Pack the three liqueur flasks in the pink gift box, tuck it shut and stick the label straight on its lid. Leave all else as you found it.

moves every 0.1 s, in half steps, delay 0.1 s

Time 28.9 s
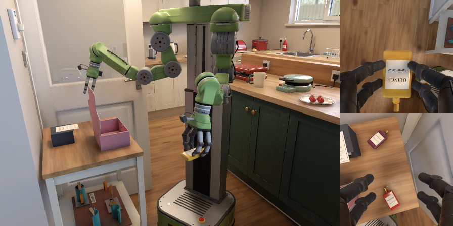C519 R373594631466594501479491597074t518455647i518545647m482545647r482455647e461574630 L514616468479596482449505586035t519525645i518474645m482470646r482533647e554582546

L400498554
L403498557497502503500
L408498563499504502500i500515495m500518496r500479495
L412498570499504502500t500493498m500517496
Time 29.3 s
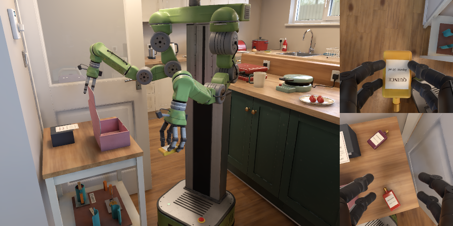C519 R373594631466594501478491597074t518455647i518545647m482545647r482455647e461574630 L492616480478596481450506586035t519526645i518475645m482470646r482533647e549582550

L419496578499504504500
L424494585499504504500
L428496589500504503500i500514496m500516496r500480495
L431498591500504503500
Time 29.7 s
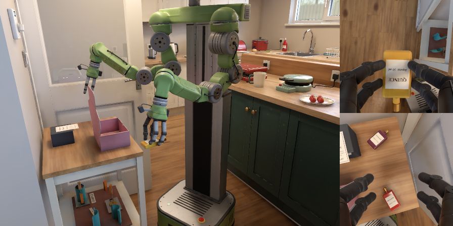C519 R373594631466594501478491597074t518455647i518545647m482545647r482455647e461574630 L475615496477595480452507588035t519526645i518475645m482470646r482533647e546581555

L434498591502504501500
L434498591503504503500
L434498591
L436500592503504503500
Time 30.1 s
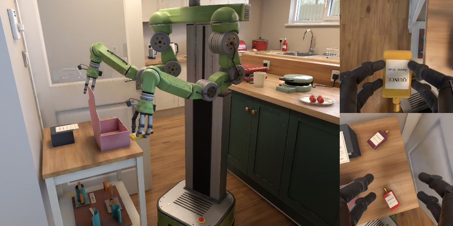C519 R373594631466594501478491597074t518455647i518545647m482545647r482455647e461574630 L460615515475595481454506589035t519525645i518475645m482470646r482533647e541579559

L434500591
L433502592503502503500
L433500592
L434500591503502503500
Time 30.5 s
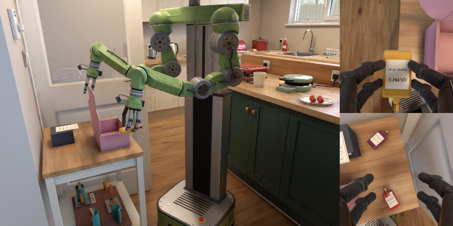C519 R373594631466594501479491597074t518455647i518545647m482545647r482455647e461574630 L445616535475595483455504589035t519525645i518475645m482470646r482533647e532577563

L435502589
L433504590503502503500
L433504590
L433504590502502504500
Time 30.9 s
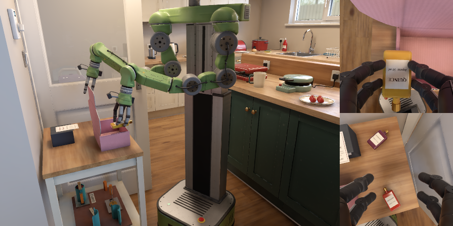C519 R373594631466594501479491597074t518455647i518545647m482545647r482455647e461574630 L430617554474595484456503590035t519525645i518475645m482470646r482533647e520572568

L433504590505502504500
L435506587
L441512576
L453516562502502504500
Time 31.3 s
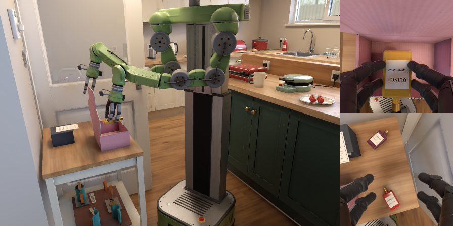C519 R373594631466594501479491597074t518455647i518545647m482545647r482455647e461574630 L416619572474595486457501590035t519525645i518475645m482470646r482533647e507566575

L475518536
L491516514
L502510501
hold
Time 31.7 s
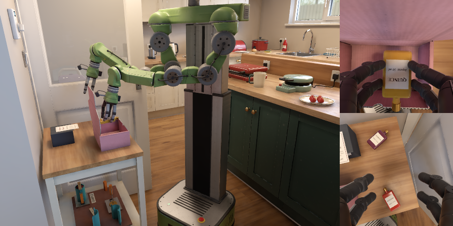C519 R373594631466594501479491597074t518455647i518545647m482545647r482455647e461574630 L410622579472595486457501590035t519525645i518475645m482470646r482533647e504565577

hold
hold
hold
hold
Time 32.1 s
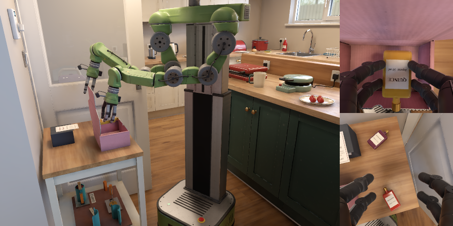C519 R373594631466594501478491597074t518455647i518545647m482545647r482455647e461574630 L410623579472595487457500590035t519525645i518475645m482470646r482533647e505566577

hold
L503496497
hold
hold
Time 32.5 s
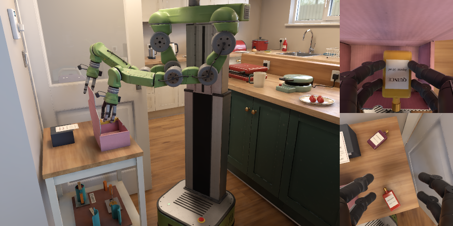C519 R373594631466594501478491597074t518455647i518545647m482545647r482455647e461574630 L410622579472595487457500590035t519525645i518475645m482470646r482533647e504566577

hold
L504514501
L503530500
L503550500
L502562501500498500500
